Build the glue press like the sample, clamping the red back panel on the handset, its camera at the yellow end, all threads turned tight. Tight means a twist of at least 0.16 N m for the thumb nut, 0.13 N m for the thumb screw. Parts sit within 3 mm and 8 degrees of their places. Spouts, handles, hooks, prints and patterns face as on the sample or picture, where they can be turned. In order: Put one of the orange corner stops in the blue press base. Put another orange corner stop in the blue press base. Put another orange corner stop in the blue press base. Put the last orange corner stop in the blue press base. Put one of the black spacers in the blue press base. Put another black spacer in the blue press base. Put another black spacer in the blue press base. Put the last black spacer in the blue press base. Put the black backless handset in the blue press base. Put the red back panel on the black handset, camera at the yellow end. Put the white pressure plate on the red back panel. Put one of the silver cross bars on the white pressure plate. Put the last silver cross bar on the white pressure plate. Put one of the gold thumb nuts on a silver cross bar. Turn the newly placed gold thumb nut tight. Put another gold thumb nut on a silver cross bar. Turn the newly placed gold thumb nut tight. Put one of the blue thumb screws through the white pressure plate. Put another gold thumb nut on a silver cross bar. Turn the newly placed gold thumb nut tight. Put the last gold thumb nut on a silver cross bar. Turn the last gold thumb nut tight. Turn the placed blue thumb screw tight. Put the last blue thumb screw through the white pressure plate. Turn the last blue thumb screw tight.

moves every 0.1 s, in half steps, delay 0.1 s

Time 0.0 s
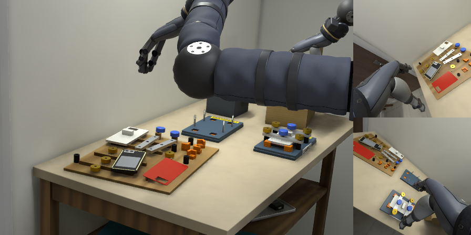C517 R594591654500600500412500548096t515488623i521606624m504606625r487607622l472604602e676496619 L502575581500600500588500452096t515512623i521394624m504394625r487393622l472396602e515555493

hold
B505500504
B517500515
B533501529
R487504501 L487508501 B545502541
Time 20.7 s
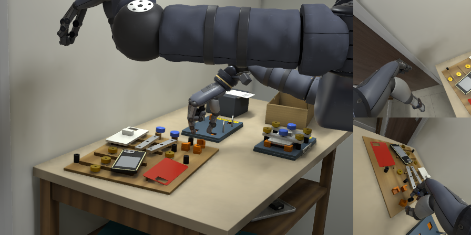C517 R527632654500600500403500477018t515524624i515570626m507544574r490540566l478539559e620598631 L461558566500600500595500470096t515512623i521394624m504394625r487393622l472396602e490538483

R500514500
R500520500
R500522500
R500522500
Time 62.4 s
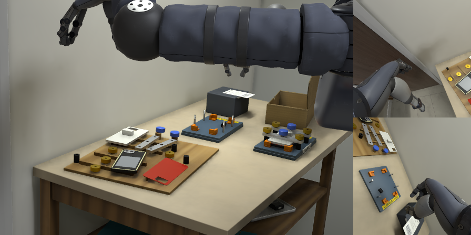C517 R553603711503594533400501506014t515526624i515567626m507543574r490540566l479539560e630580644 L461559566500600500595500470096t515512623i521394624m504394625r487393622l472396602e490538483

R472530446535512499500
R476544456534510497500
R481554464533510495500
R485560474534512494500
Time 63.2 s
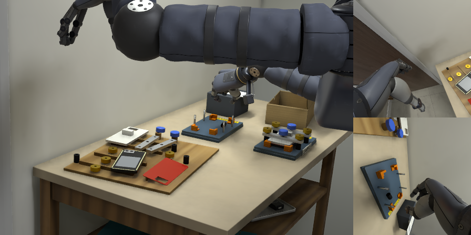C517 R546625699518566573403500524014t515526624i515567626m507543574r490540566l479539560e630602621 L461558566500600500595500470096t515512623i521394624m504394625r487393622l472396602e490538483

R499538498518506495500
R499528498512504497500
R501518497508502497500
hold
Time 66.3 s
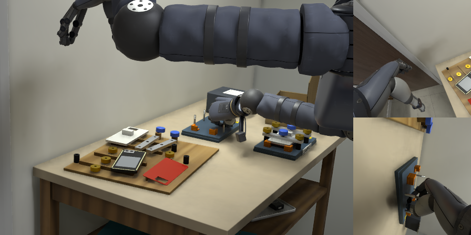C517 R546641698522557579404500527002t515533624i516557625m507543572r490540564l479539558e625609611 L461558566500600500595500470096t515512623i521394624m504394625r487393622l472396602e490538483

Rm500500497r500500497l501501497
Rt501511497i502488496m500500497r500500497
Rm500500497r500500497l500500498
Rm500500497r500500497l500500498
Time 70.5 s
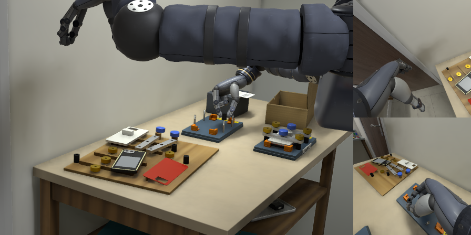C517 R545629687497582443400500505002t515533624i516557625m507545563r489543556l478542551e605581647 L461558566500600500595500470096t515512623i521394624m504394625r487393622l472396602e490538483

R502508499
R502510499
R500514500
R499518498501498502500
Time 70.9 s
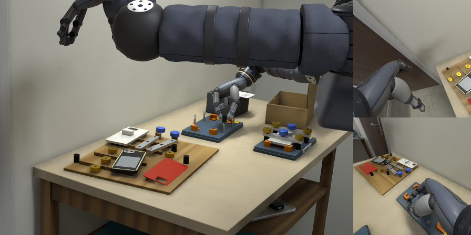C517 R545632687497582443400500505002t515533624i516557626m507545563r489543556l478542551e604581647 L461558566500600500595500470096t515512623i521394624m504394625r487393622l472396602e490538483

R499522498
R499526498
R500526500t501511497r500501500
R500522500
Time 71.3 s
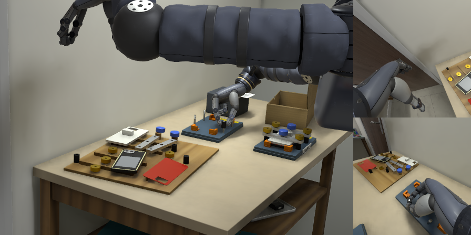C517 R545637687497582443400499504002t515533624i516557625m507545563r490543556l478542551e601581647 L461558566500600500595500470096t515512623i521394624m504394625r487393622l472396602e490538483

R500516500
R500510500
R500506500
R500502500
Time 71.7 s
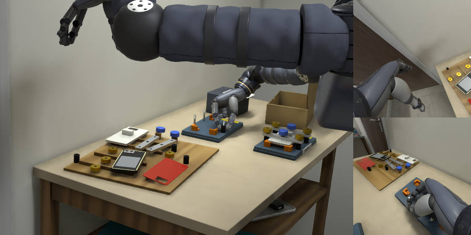C517 R545640687497582443400499504003t515533624i516557625m507545563r490543556l478542551e599580647 L461558566500600500595500470096t515512623i521394624m504394625r487393622l472396602e490538483

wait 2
Rt500506498i501494498
Rt499500500i500499500
Rt500498500i500502500
Rt500497500i500503500
Rt500497500i499504500
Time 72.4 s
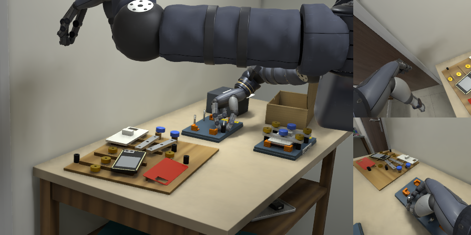C517 R545640687497582443400499504005t515531624i516558626m507545563r490543556l478542551e599580647 L461558566500600500595500470096t515512623i521394624m504394625r487393622l472396602e490538483

Rt500494500i499508500m500500502r500499502l500499501
Rt500497500m500497504r500500504l501498505
Rt500498500m500499507r500499504l500499503
Rm500500504l501498503
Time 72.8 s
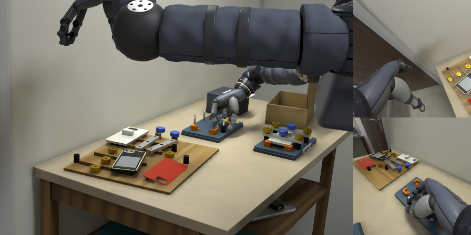C517 R545640687497582443400499504013t515526624i515566626m507543566r490543559l478540554e599580647 L461558566500600500595500470096t515512623i521394624m504394625r487393622l472396602e490538483

Rm499500503r500497504l501498503
R500482500m499500502r500498504
R500452500r500499505
R495440492503494498500m500500502r500500502l500500501
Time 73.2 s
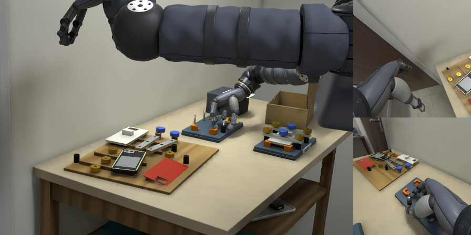C517 R545637687497582443400499504014t515526624i515567626m506543570r490540564l479538558e602581647 L460559567500600500595500470096t515512623i521394624m504394625r487393622l472396602e490538483

R481456474509482499500m500500502r500500502l500500501
R469476460513472501500m500500502
R464488456513466501500m500500502l500501501
R465494458513464501500m500501502
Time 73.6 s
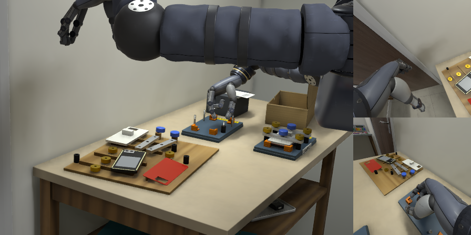C517 R541629682506586450401500489014t515526624i515567626m506543572r490540566l479538559e603583646 L461558566500600500595500470096t515512623i521394624m504394625r487393622l472396602e490538483

R465494458514464503500
R467496457513466506500
R467496457513466506500
R467498457513466506500
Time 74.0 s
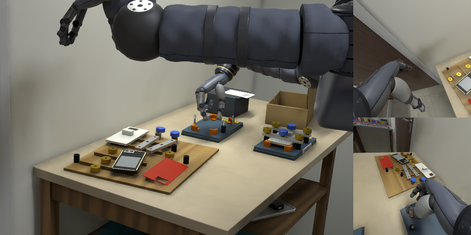C517 R534628673515591462407500463014t515526624i515567626m506543574r490540566l478539559e598584644 L461558566500600500595500470096t515512623i521394624m504394625r487393622l472396602e490538483

R465498458513466508500
R465498458511466510500
R468498459511464510500
R470500458511464510500
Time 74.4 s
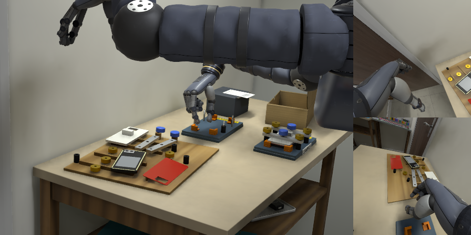C517 R526628664518595475420500440014t515526624i515567626m506543574r490540566l478539559e593586643 L461558566500600500595500470096t515512623i521394624m504394625r487393622l472396602e490538483

R470500458511466510500
R470500458509466511500
R468500459510466512500
R468502459509466513500
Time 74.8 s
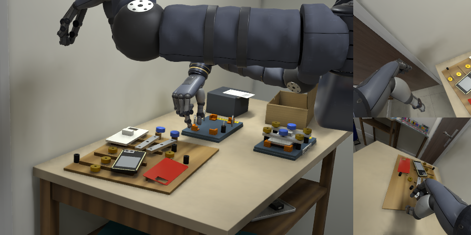C517 R520628656515598488439500421014t515526624i515567626m506543574r490540566l478539559e589587640 L461558566500600500595500470096t515512623i521394624m504394625r487393622l472396602e490538483

R470504458506466513500
R471504459506466513500
R471506459506466513500
R474510464506468513500
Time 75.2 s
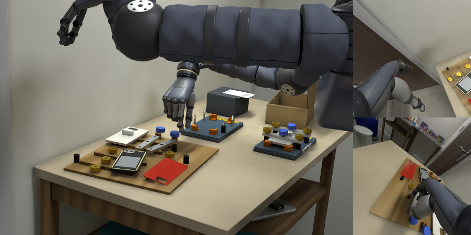C517 R513629647508600497462500408014t515526624i515567626m506543574r490540566l478539559e583588638 L461558566500600500595500470096t515512623i521394624m504394625r487393622l472396602e490538483

R480516473502476511500
R486516483500484507500
R491512487501488504500
R495506492502492503500
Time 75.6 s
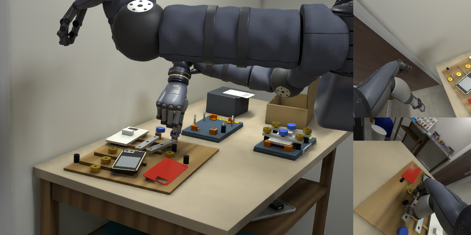C517 R508632642501600499478500403014t515526624i515567626m506543574r490540566l478539559e580589636 L461558566500600500595500470096t515512623i521394624m504394625r487393622l472396602e490538483

R498502497
hold
hold
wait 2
R500508500
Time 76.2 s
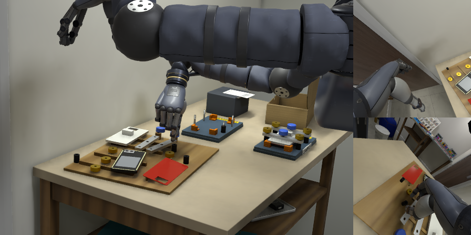C517 R508633641500600500480500402014t515526624i515567626m506543574r490540566l478539559e580589636 L461558566500600500595500470096t515512623i521394624m504394625r487393622l472396602e490538483

R501516502
R503520501
R501522502
R500522500
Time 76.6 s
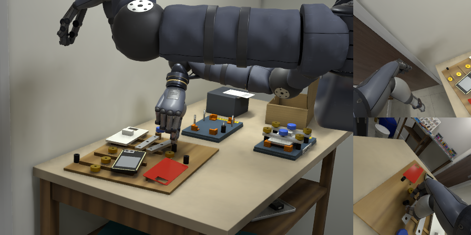C517 R508636641500600500480500402014t515526624i515567626m506543574r490540566l478539559e580590635 L461558566500600500595500470096t515512623i521394624m504394625r487393622l472396602e490538483

R500518500
R500514500
R500508500
R499504498
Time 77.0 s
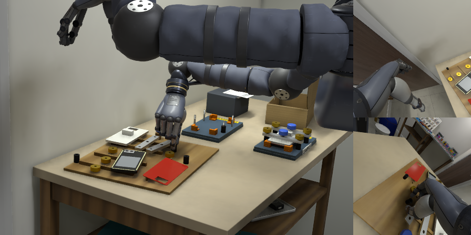C517 R508640641500600500480500402014t515526624i515567626m506543574r490540566l478539559e580590634 L461558566500600500595500470096t515512623i521394624m504394625r487393622l472396602e490538483

hold
hold
hold
Rt500504500i500494500
hold
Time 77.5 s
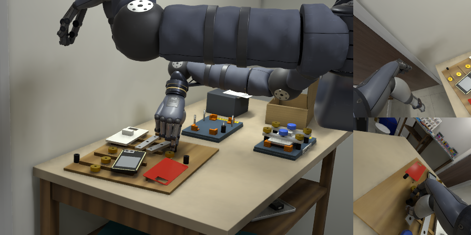C517 R508641641500600500480500402013t515527624i515566626m506543574r490540566l478539559e580590634 L461558566500600500595500470096t515512623i521394624m504394625r487393622l472396602e490538483

Rt500504500i501494500
Rt500504500i501493500
Ri501494500
Rt500504500i501493500
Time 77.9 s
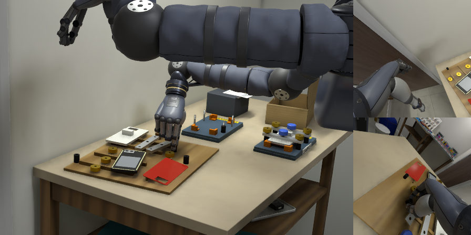C517 R508641641500600500480500402005t515531624i516559626m506543574r490540566l478539559e580590634 L461558566500600500595500470096t515512623i521394624m504394625r487393622l472396602e490538483

Rt500503499i500495498
Rt501507498i501492497m500500498r500501498l501500499
Rt501512496i502488495m500500497r500500497l501500497
Ri502490496m500500497r500500497
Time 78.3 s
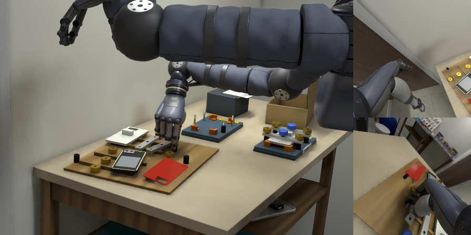C517 R508641641500600500480500402003t515532624i516557626m506544572r490540565l479539558e580590634 L461559566500600500595500470096t515512623i521394624m504394625r487393622l472396602e490538483

Rt501513496i502489496m500500497r500500497l501500497
Rt502512497m500500497r500500497
Ri502488496m500500497r500500497l501501498
Rm500500497r500500497l500500498
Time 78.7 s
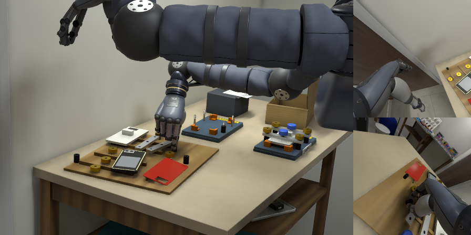C517 R508641641500600500480500402003t514533624i517557626m506544569r490540561l479539555e580590634 L461558566500600500595500470096t515512623i521394624m504394625r487393622l472396602e490538483

hold
R503484501500502500500t503512497m500500497r500501497l500500498
R505456504500508500500
R514434517500516500500t504512497m500500497r500501498
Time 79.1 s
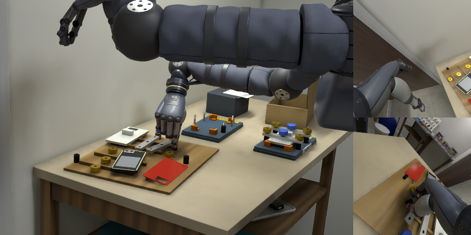C517 R508636642500600500477500403003t514533624i517557626m506544565r490541558l479540552e581590635 L460559566500600500595500470096t515512623i521394624m504394625r487393622l472396602e490538483

R527428535500522500500m500501498r500501498l500501499
R541436552498526501500
R551454567500528500500
R558474577499528498500r499502499l500501499
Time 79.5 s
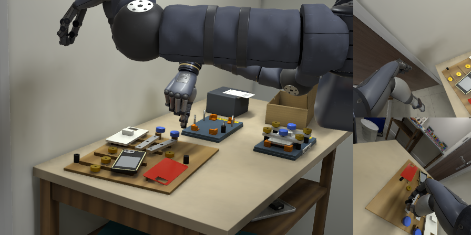C517 R516623652500600501460500409003t515533624i517557626m506545563r490542556l478541551e591587641 L461558566500600500595500470096t515512623i521394624m504394625r487393622l472396602e490538483

R560486580499528498500
R561494582500530500500
R561498579500530500500
R562500581500528500500
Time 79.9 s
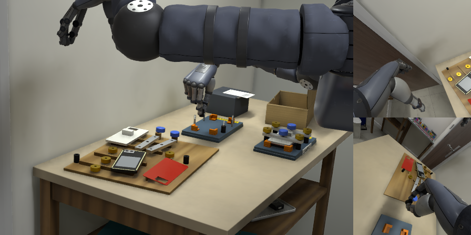C517 R530621670500600500440500420003t515533624i517557626m506545563r490543556l478542551e602584645 L461559566500600500595500470096t515512623i521394624m504394625r487393622l472396602e490538483

R562500581502528499500
R562502581502528499500
R561504579500528500500
R558508577500528500500
